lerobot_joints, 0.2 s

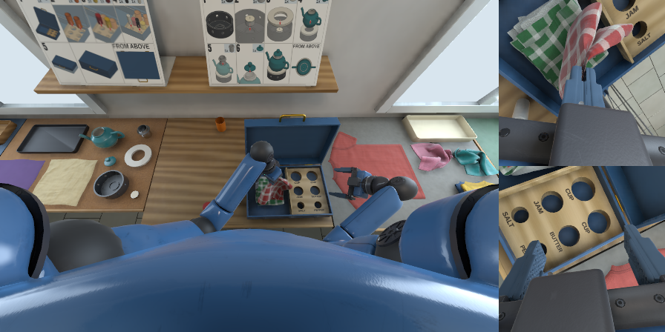R joints 51 -3 115 42 -113 -114, 375 -360 194, 41 48 -78, 91 -26 31, 93. L joints -39 10 102 14 -105 -2, 389 -99 176, -5 -27 -96, -70 -68 22, 3. Torso joints 787. Base. Head 0 63. Camera 94 0 893, 45 0 -89, 0 -100 0
{"right_j1.pos": 51.0, "right_j2.pos": -3.4, "right_j3.pos": 114.7, "right_j4.pos": 42.4, "right_j5.pos": -113.3, "right_j6.pos": -114.1, "right_grip.pos": 99, "left_j1.pos": -38.7, "left_j2.pos": 10.5, "left_j3.pos": 102.5, "left_j4.pos": 14.2, "left_j5.pos": -104.8, "left_j6.pos": -1.8, "left_grip.pos": 3, "t1.pos": 786.8, "forward.pos": 0.0, "left.pos": 0.0, "turn_left.pos": 0.0, "pan.pos": 0.1, "tilt.pos": 63.0}

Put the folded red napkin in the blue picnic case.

{"right_j1.pos": 51.0, "right_j2.pos": -3.4, "right_j3.pos": 114.7, "right_j4.pos": 42.4, "right_j5.pos": -113.3, "right_j6.pos": -114.1, "right_grip.pos": 99, "left_j1.pos": -36.9, "left_j2.pos": 10.7, "left_j3.pos": 100.4, "left_j4.pos": 15.0, "left_j5.pos": -104.1, "left_j6.pos": -3.4, "left_grip.pos": 0, "t1.pos": 786.8, "forward.pos": 0.0, "left.pos": 0.1, "turn_left.pos": 0.0, "pan.pos": 0.1, "tilt.pos": 62.9}
